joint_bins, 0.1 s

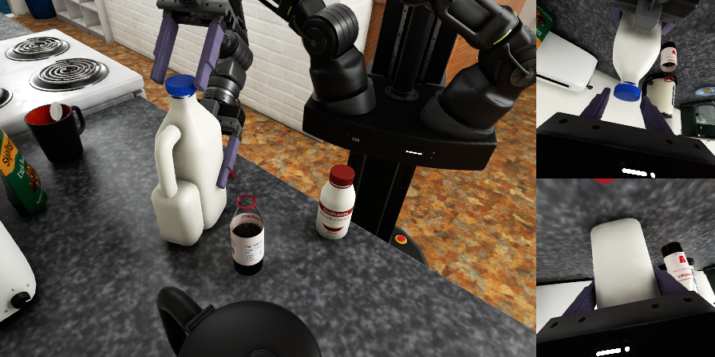R joints -68 -44 -87 142 -134 25 71, 511 -324 88, 82 8 -57, -10 100 0, 90. L joints -67 70 -6 32 -47 79 72, 517 -323 283, 74 6 -67, -8 100 0, 59. Torso joints 575. Camera 934 -22 512, -71 -27 -65, -37 93 2

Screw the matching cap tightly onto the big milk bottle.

128 128 128 128 128 128 128 204 128 128 128 128 128 128 128 93 128
